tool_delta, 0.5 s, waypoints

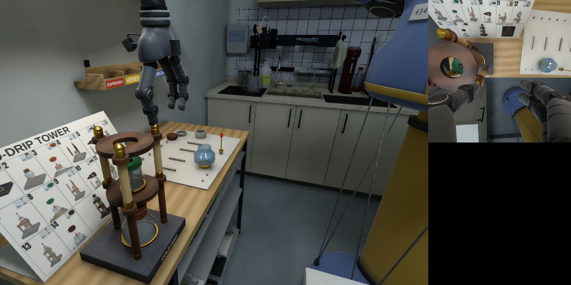R -116 149 542, 2 100 7, 36 -8 93, 81, tips 0 -53 178, 15 50 178, -15 51 178. Base. Camera 492, 0 40 91, 100 -1 0

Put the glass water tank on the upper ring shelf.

R504542499498500500493t500502498i500499500m500499500 B500500500
